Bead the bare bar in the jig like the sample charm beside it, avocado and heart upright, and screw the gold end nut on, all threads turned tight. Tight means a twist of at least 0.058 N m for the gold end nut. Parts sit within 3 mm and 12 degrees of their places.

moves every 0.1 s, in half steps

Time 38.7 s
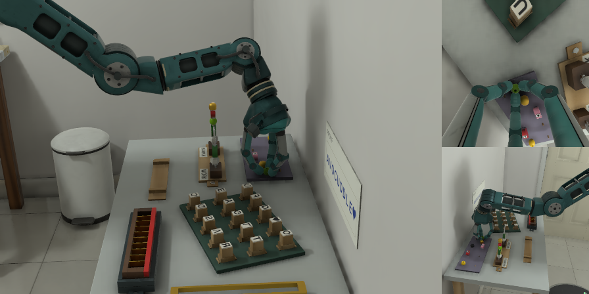C524 R519645549500600500437500578014t500485653i513508653m486508653e443589550

Rt500503498i497498498m504498498
Rt500506497i493496496m508495496
Ri494497496
R500498500
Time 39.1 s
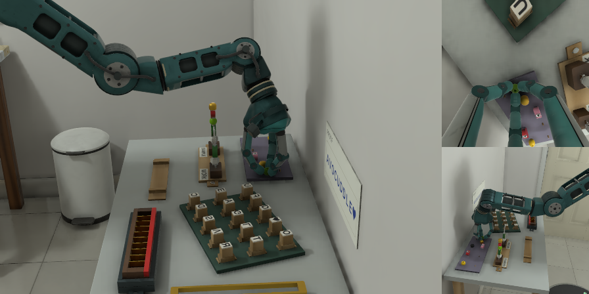C524 R519645549500600500437500578012t500486653i512507653m487507653e443589550

R500490500
R498476501
R492460500
R482446501501496502500
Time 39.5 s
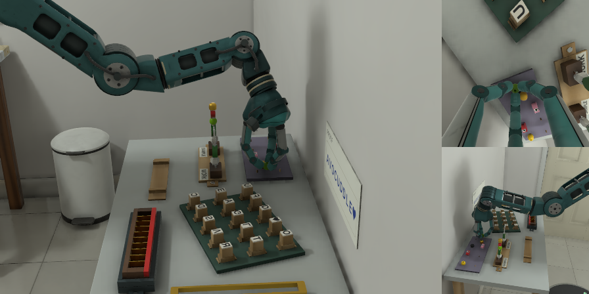C524 R518641549501600500437500578012t500486653i512507652m487507653e442589550

R470438504501486502500
R460434505500474500500i494496497m508495496
R448436506500468500500t500507497i493496496m509494495
R444438507500466500500i492495496
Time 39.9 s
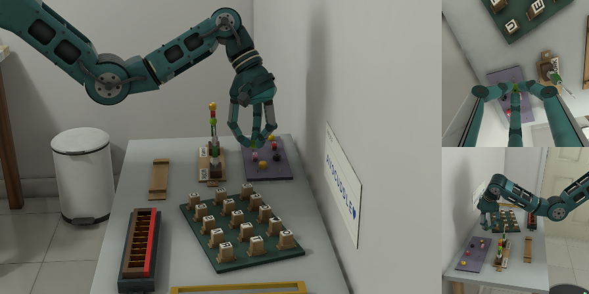C524 R510628550501600500426500567012t500486653i512507652m487507653e437595549

R440442508501466502500m509494495
R440446506499468502500m509494495
R441454506499478502500m509494495
R446464507501488502500
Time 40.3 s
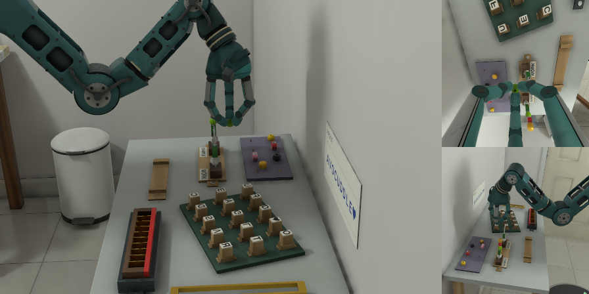C524 R498616551500600499413501550011t500486653i512507652m487507653e431599549

R456478506
R468488505
R482496503t500506497i494496496m508494495
Rt500505498i495497497m507495496
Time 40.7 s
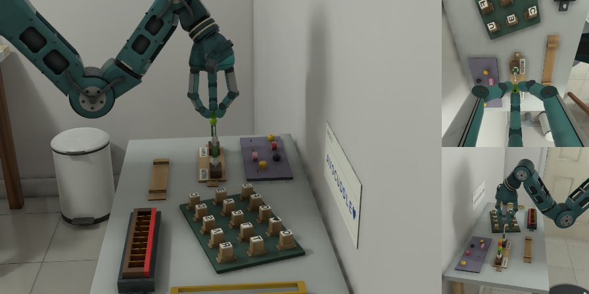C524 R491613552500600500412500548011t500486653i512507652m487507653e429601549

R500500500m506495496
Rm506495497
Rm506495496
hold
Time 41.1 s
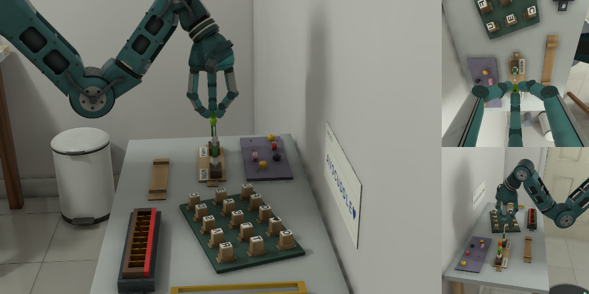C524 R491613552500600500412500548012t500486653i512507652m487507653e429601549

R500504500499500498500
R500510500498500494500m506495497
R500514500500500494500m506495497
R500514500m506495497
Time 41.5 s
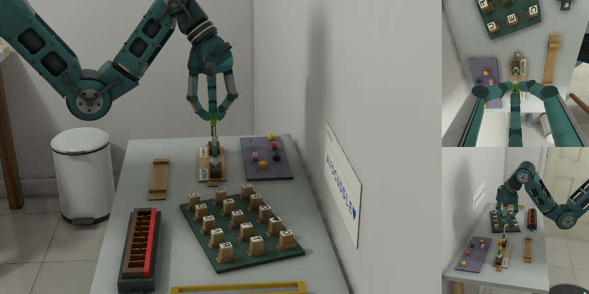C524 R491615552502600500412502548012t500486653i512507652m487507653e427602549

R499514498m507495497
R500514500m507495497
R500514500m507494496
R500512500m507494496
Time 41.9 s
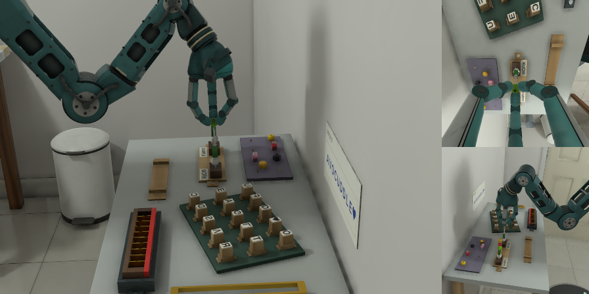C524 R491618552503600500412502548012t500486653i512507652m487507653e425603548

R500514500i495497498m507494496
R500518500m506495496
R500528500m506495496
R500538500m506495496
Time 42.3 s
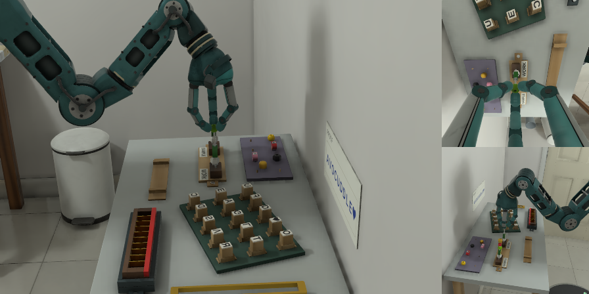C524 R491622552503600500412502548012t500486653i512507653m487507653e423605548

R502538499m506495496
R500528500m506495496
R500518500m506495496
Rm506495497
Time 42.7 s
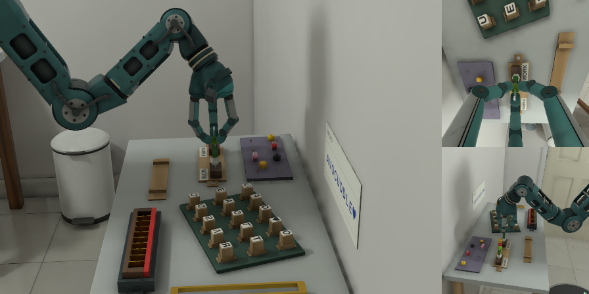C524 R491628552503600500412502548012t500486653i512507653m487507652e420606547

Rm506495497
Rm506495497
Rm506494496
Rt500503499i498498499m503497499
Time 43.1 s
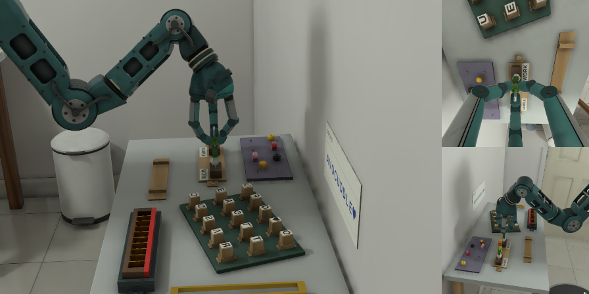C524 R491628552503600500412502548012t500486653i512507653m487507652e420606547

Rt500499500i499500500m500500501
Ri501500500m499501500
Rt500498500i502501500
Rt500498500i502501500m498501499
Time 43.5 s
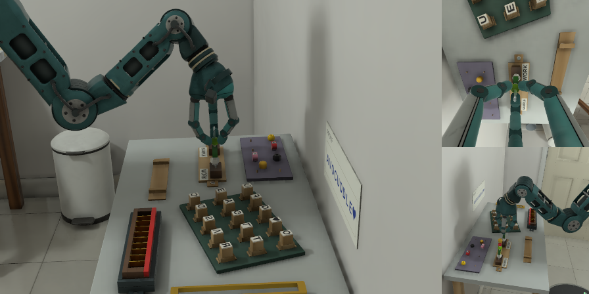C524 R491628552503600500412502548015t500484653i513508653m486508653e420606547

Rt500497500i503502500m497501500
Rt500493500i507504500m493504500
Rm495503500
hold
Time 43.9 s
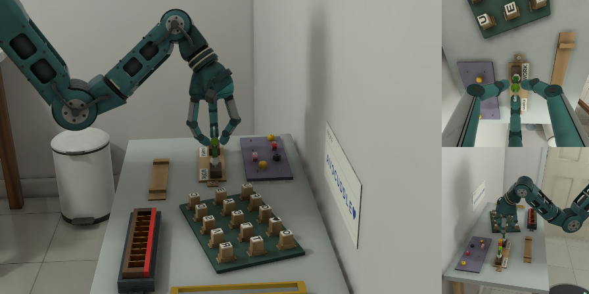C524 R491628552503600500412502548027t500478653i519511653m481511653e420606547

hold
hold
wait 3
R500492500
R500482500
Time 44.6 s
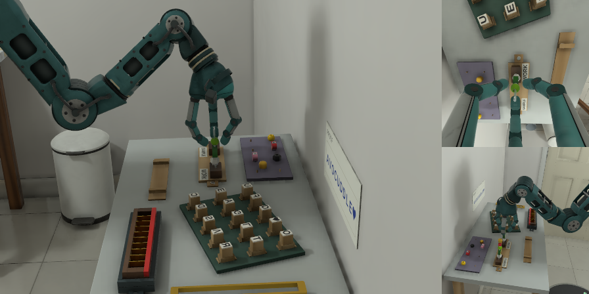C524 R491628552503600500412502548030t500477653i521512653m480512653e420606547

R502464501
R505448505
R520446519
R545458541
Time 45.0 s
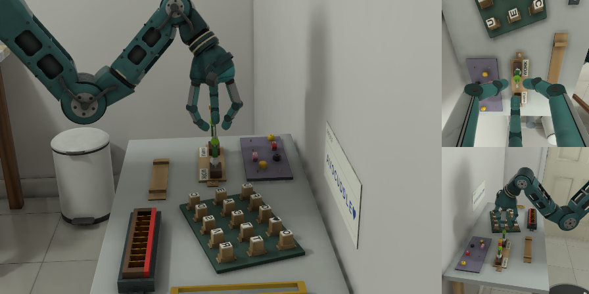C524 R493619554503600500412503548030t500477653i521512653m480512653e426603549

R564480559499498498500
R571502567499498496500
R571520567499498496500
R570532566501498496500
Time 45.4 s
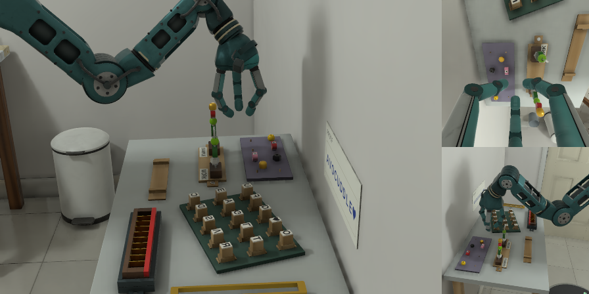C524 R507618567504600499412504547030t500477653i521512653m480512653e435594556

R567542562501498496500
R564550559501498496500
R556556553501498496500
R545560541
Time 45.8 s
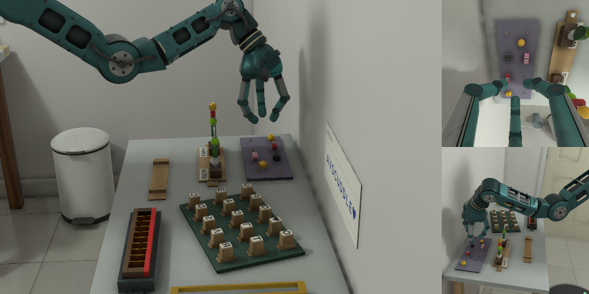C524 R520627579506600499411505546030t500477653i521512653m480512653e442586562

R530554527
R516544514
R506528507
R502514501501500498500
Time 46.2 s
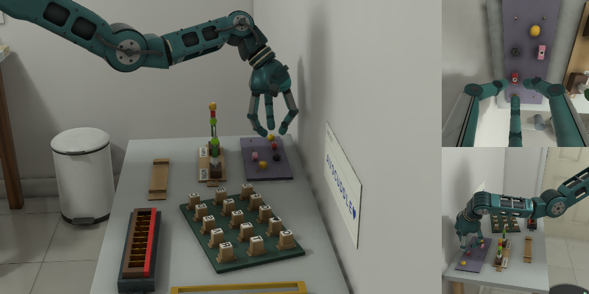C524 R524636583506600500411506546030t500477653i521512653m480512653e444582565

hold
hold
hold
R500508500
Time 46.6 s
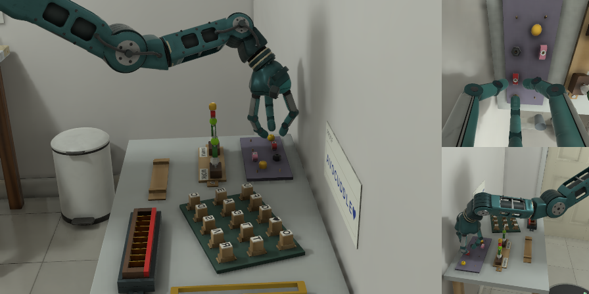C524 R524637583507600500411506546030t500477653i521512653m480512653e444582565

R500518500
R502528499500502500500
R502530499
R500526500
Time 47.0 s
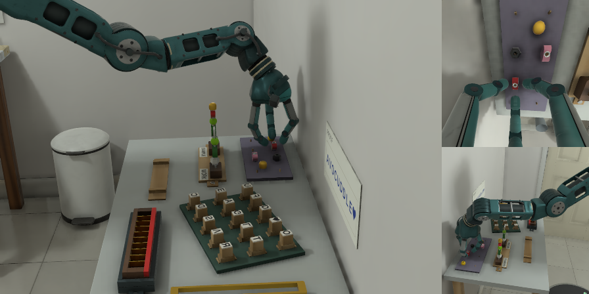C524 R525643583507600500412506547030t500477653i521512653m480512653e445581565

R500518500
R500510500
hold
hold
hold
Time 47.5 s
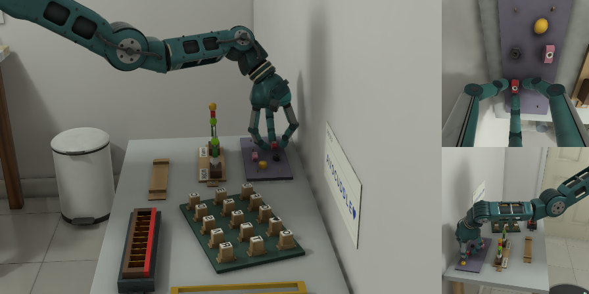C524 R525644583507600500412506547030t500477653i521512653m480512653e445581565

Rt500507500i495497500m505497500
hold
Rt500507500i495497500
Rt500507499i494497499m505497499
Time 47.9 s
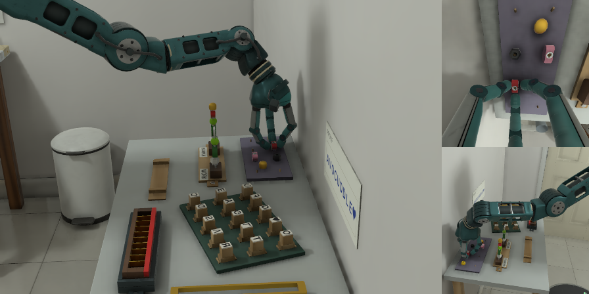C524 R525644583507600500412506547018t500484653i516509653m484509653e445581565

Rt500506500i495497500m505497500
Rt500506500i495497500
Rt500500499i500500499m502499500
Rt500504497i495497496m504498497
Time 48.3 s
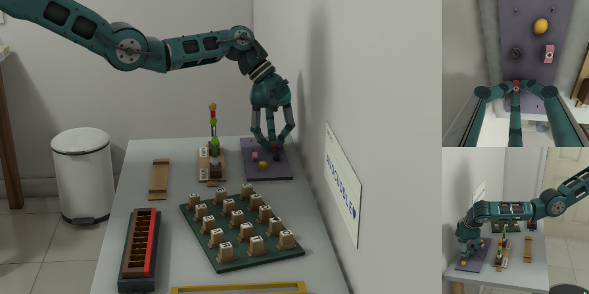C524 R525644583507600500412506547013t500487653i514508653m487507653e445581565

Rt500508495i491495494m508495495
hold
R500492500t500507497
R499478498
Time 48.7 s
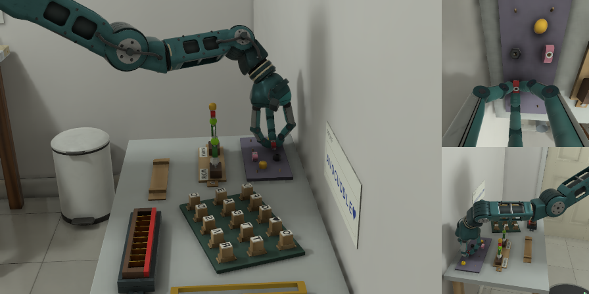C524 R525643583507600500412506547010t500488652i513507652m488507652e445581565

R492462494
R481446483
R465436470501500502500
R450428456
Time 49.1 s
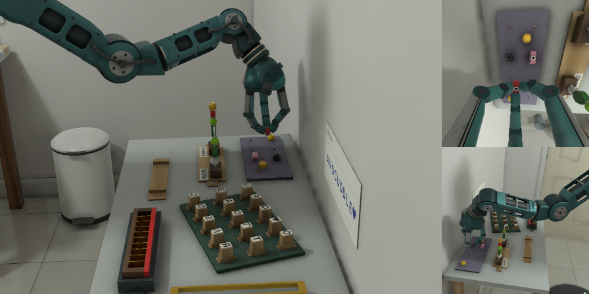C524 R520632578507600500412506547010t500488652i513507652m488507652e441587562

R437428447499500504500
R432432442499502504500
R429438439500502506500
R427444437
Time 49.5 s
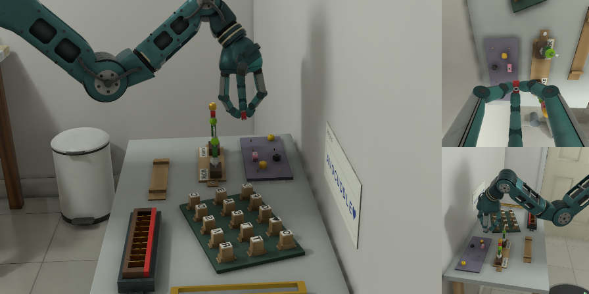C524 R505618566505600500412504547010t500488652i513507652m488507652e434595557

R429452439499500504500
R437462445
R448474454
R461486465
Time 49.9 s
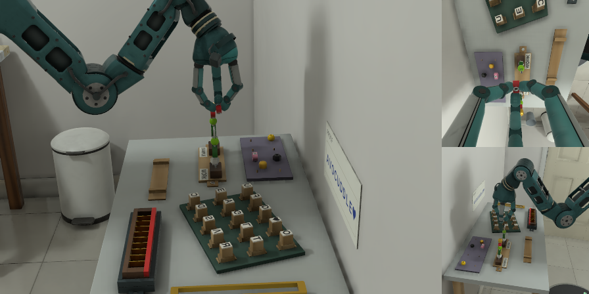C524 R493611556504600500412504547010t500488652i513507652m488507652e430600552

R475494478
hold
hold
hold
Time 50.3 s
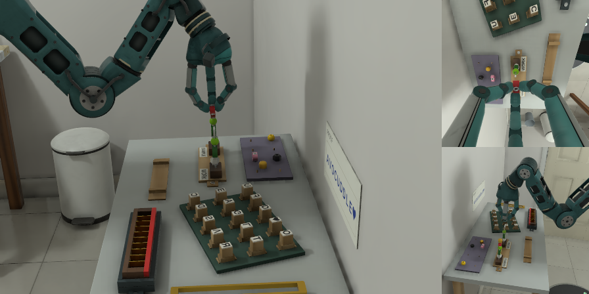C524 R491610554504600500412503547010t500488652i513507652m488507652e429601550

hold
R502504499501498504500i492494496
R503508497504496505500i492494496
R503510497505496505500i493494497
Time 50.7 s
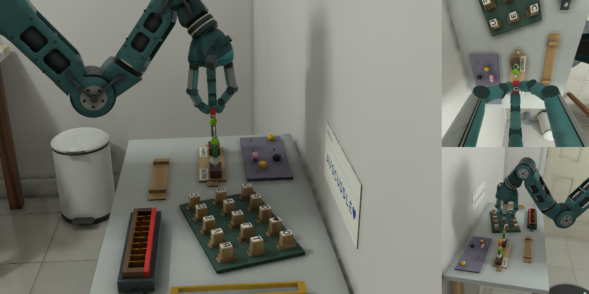C524 R491612554501600502411500546010t500488652i513507652m488507652e429601550

R503510497505496505500i493494497
R501512498505494505500i493494496
R501512498505494503500i492494496
R500514500i492494496
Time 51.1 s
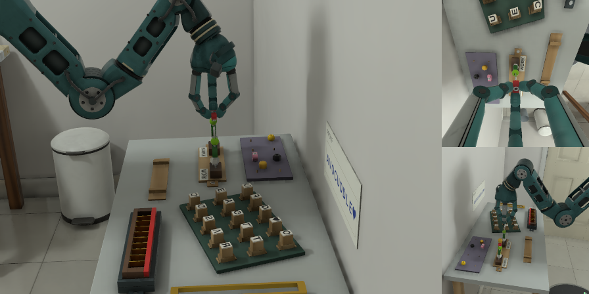C524 R491614553498600505410496543010t500488652i513507652m488507652e429601548

R500514500i493494496
R500516500i493494496
R500514500i493494496
R500514500i493494496
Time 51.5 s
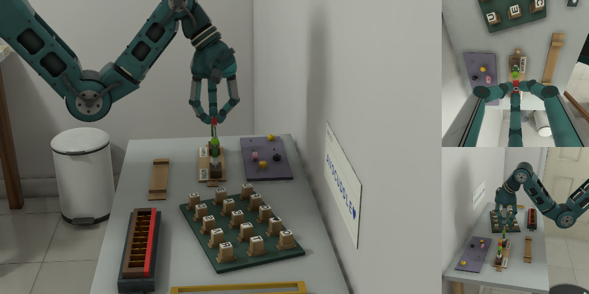C524 R491617554498600505410496542010t500488652i513507652m488507652e428602547

R500514500i493494496
R500520500i493494496
R500526500i493494496
R500526500i493494496
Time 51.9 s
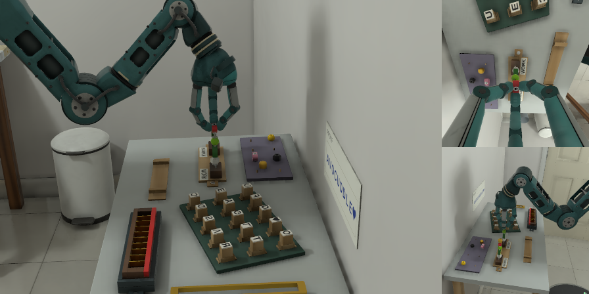C524 R491622554498600505410496542010t500488652i513507652m488507652e426603547

R500520500i493494496
R500512500i493494496
Ri493494496
Ri493494496
Ri493493496
Rt500505498i494495497m505497497
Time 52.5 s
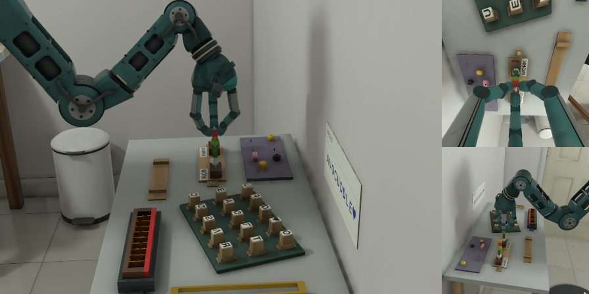C524 R491624554498600505410496542010t500488652i513507652m488507652e424604547

Rt500502499i498498499m502499499
Rt500499500i501500500m499500500
Rt500499500i501501500m499501500
Rt500498500i502501500m498501500
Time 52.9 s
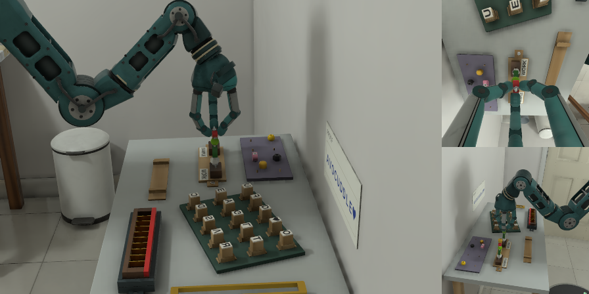C524 R491624554498600505410496542013t500486653i514508653m487507652e424604547

Rt500498500i502501500m498501500
Rt500493500i505503500m495503500
Rt500491500i506503500m494504501
hold
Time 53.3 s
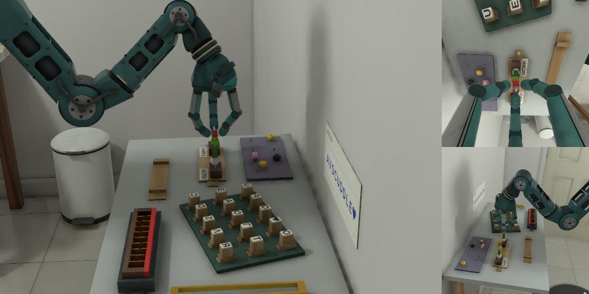C524 R491624554498600505410496542023t500480653i518510653m483510652e424604547

Ri502501500
Rm498501500
hold
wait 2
R500496500
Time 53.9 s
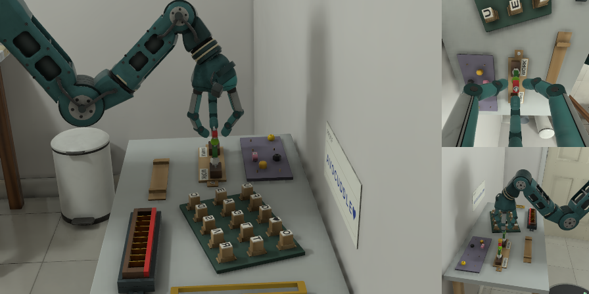C524 R491624554498600505410496542030t500476653i520512653m480512653e424604547

R500486500
R502476501
R519468503500502500500
R539470506498504501500
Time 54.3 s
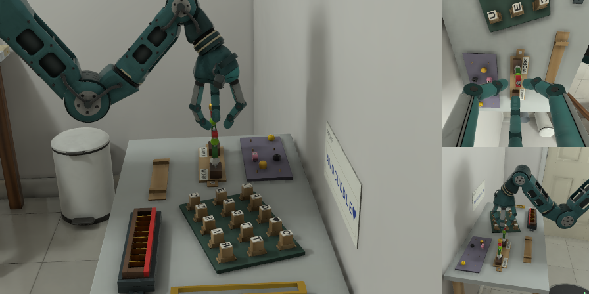C524 R494618554499600505410496543030t500476653i520512653m480512653e427602547

R562498508496508501500
R576532512496512499500
R578556513495516497500
R572566513495516497500
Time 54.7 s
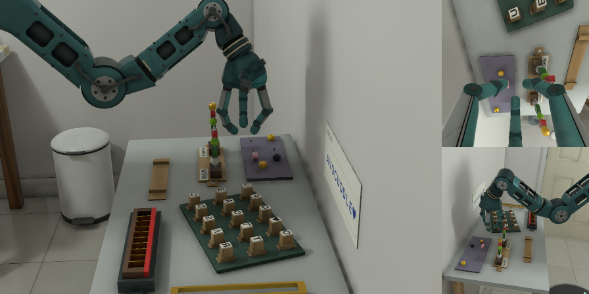C524 R509625556499600502414498551030t500476653i520512653m480512653e435596550

R558568509495512497500
R543564507497508497500
R526552505
R513538503
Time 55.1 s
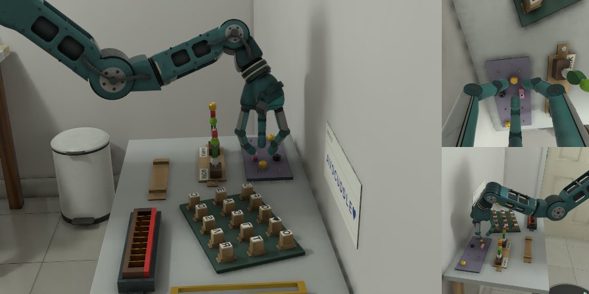C524 R517637557499600500417499556030t500476653i520512653m480512653e439592551

R504520501
hold
hold
hold
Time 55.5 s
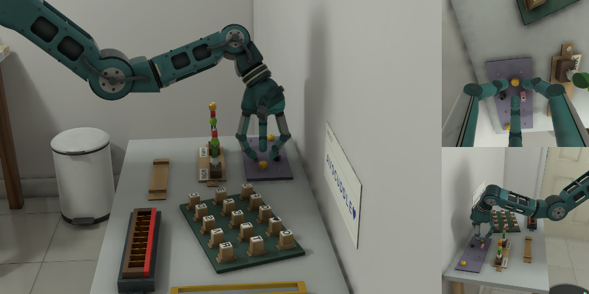C524 R517639557500600500417500556030t500476653i520512653m480512653e439592551

R500514500
R499528498
R499534498
R500528500
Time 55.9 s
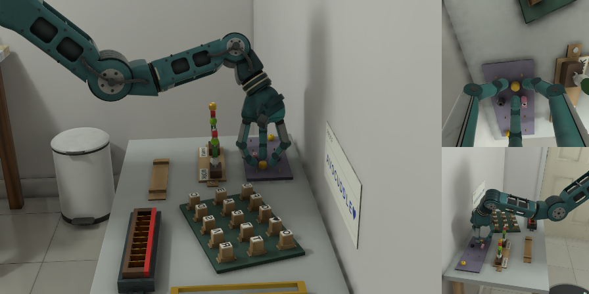C524 R517644557500600500417500556030t500476653i520512653m480512653e439593551

R498516501
R498506501
hold
hold
Rt500506500i495497500m505497500
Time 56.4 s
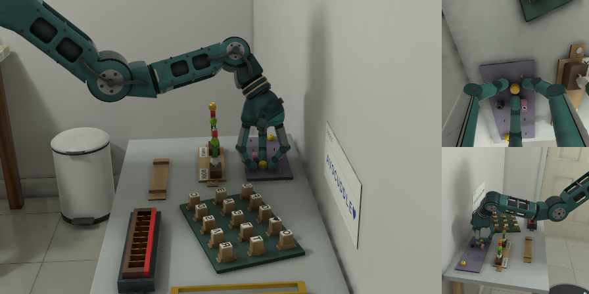C524 R517646557500600500417500555030t500476653i520512653m480512653e438593551

hold
Rt500506500i495497500
Rt500506500i495497500m505497500
Rt500506500i495497500m505497500
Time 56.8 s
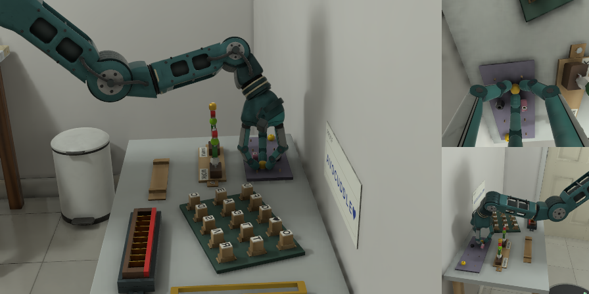C524 R517646557500600500417500556016t500484653i514508653m485509653e438593551

Rt500506500i495497500m505497500
Rt500502499i497498499m503498499
Rt500505497i493496496m507496496
Rt500508495i489494493m511494493
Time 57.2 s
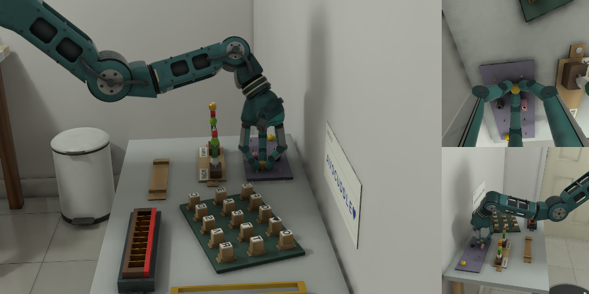C524 R517645557500600500417500556013t500486653i513507653m486508653e438593551

Rt500510495i488493493m512493493
R500498500t500508496i490494494m510494494
R500492500t500506497i492496496m508495496
R502490499
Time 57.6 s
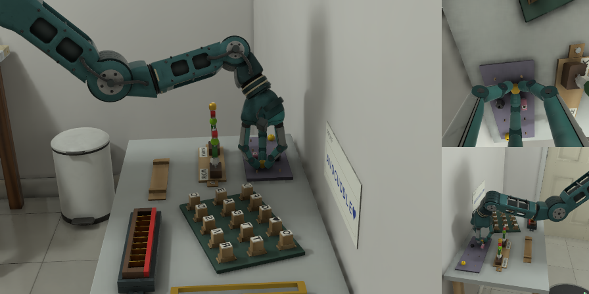C524 R517645557500600500417500556012t500486653i513507653m487508653e438593551

hold
hold
hold
R500496500
R498490501e500490500
